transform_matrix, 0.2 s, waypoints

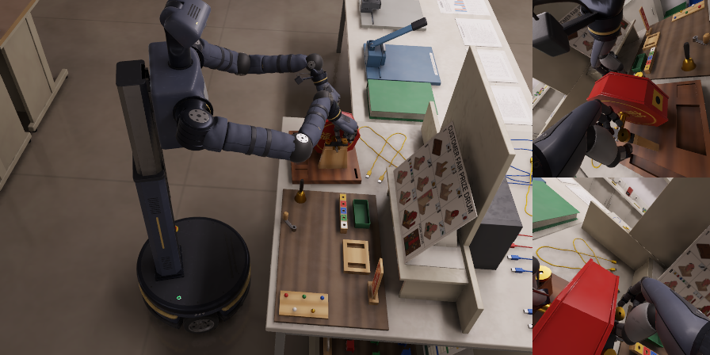R 648 -15 177, 0 -1 -100, 96 -27 0, 15, tips 16 26 124, 15 67 126, 7 45 63, -10 43 56, -22 42 51. L 609 143 176, -1 0 -100, -52 85 1, 19, tips 15 -25 124, 15 -75 124, 6 -44 74, -10 -40 66, -21 -39 59. Base. Camera 45 -1425 1535, 14 67 -73, 98 -18 2
right matrix: 0.272 0.962 -0.001 0.648 0.962 -0.272 -0.010 -0.015 -0.010 0.002 -1.000 0.177; gripper: 0.015; thumb: 0.016 0.026 0.124; index: 0.015 0.067 0.126; middle: 0.007 0.045 0.063; ring: -0.010 0.043 0.056; little: -0.022 0.042 0.051
left matrix: -0.853 -0.521 -0.011 0.609 -0.521 0.853 0.005 0.143 0.007 0.010 -1.000 0.176; gripper: 0.019; thumb: 0.015 -0.025 0.124; index: 0.015 -0.075 0.124; middle: 0.006 -0.044 0.074; ring: -0.010 -0.040 0.066; little: -0.021 -0.039 0.059
base: 0.000 0.000 0.000

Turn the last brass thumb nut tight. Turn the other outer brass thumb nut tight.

right matrix: -0.186 0.983 -0.005 0.647 0.983 0.186 -0.007 -0.015 -0.006 -0.006 -1.000 0.176; gripper: 0.017; thumb: 0.015 0.026 0.124; index: 0.015 0.069 0.125; middle: 0.007 0.044 0.068; ring: -0.010 0.042 0.058; little: -0.021 0.040 0.053
left matrix: -0.539 -0.842 -0.010 0.610 -0.843 0.539 0.008 0.143 -0.001 0.012 -1.000 0.175; gripper: 0.017; index: 0.015 -0.069 0.125
